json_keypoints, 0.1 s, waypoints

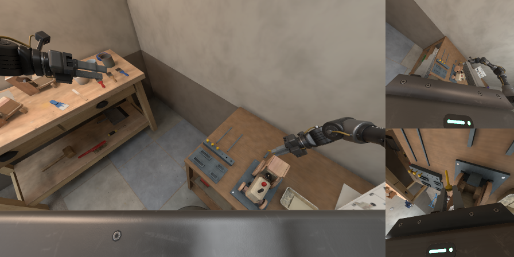R 446 -438 937, -1 60 -80, -42 -72 -55, 14. L 557 316 1334, 43 -75 -50, -43 -66 62, 70. Base. Head 0 55. Camera 123 0 1621, 57 0 -82, 0 -100 0
{"right": {"points": [446.5, -510.5, 1032.4, 452.9, -425.5, 946.2, 438.4, -450.4, 927.4]}, "left": {"points": [505.2, 406.1, 1393.9, 537.8, 286.3, 1362.0, 576.9, 345.6, 1306.7]}, "base": [0.0, 0.0, 0.000], "head": [-0.002, 0.959]}

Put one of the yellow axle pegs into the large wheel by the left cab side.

{"right": {"points": [377.6, -582.5, 1031.6, 386.5, -496.8, 947.1, 383.7, -517.3, 930.2]}, "left": {"points": [504.7, 406.3, 1394.3, 537.4, 286.6, 1362.3, 576.4, 345.9, 1307.0]}, "head": [-0.014, 0.956]}
